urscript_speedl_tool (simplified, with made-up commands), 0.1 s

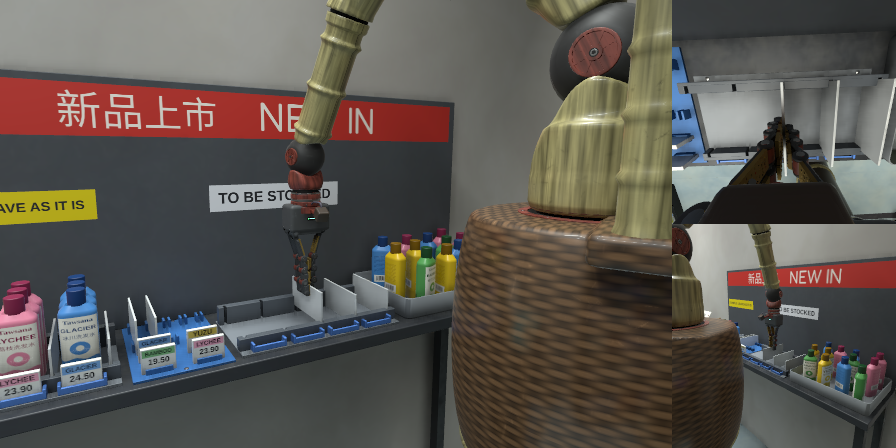R -63 286 943, 0 100 0, 87 0 49, 3. Base. Camera 368, 0 16 99, 100 0 0

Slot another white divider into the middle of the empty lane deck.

speedl(in_tool([-0.002, -0.002, 0.021, 0.00, 0.00, 0.00]), a=5)
rq_move(255)
set_base([0.000, 0.000, 0.00])
